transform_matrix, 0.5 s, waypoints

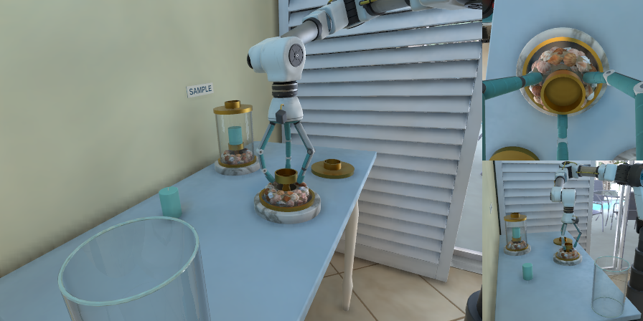R 381 -271 88, 0 0 -100, 84 -54 0, 65, tips 0 -39 199, 33 20 199, -34 19 199. Base. Camera 340 391 370, 22 -92 -33, -98 -21 -7
matrix: 0.537 0.844 0.001 0.381 0.844 -0.537 0.003 -0.271 0.003 -0.001 -1.000 0.088; gripper: 0.065; thumb: 0.000 -0.039 0.199; index: 0.033 0.020 0.199; middle: -0.034 0.019 0.199
base: 0.000 0.000 0.000

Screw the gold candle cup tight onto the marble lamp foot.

matrix: -0.473 0.881 0.003 0.382 0.881 0.473 0.001 -0.271 0.000 0.003 -1.000 0.089; index: 0.033 0.019 0.199
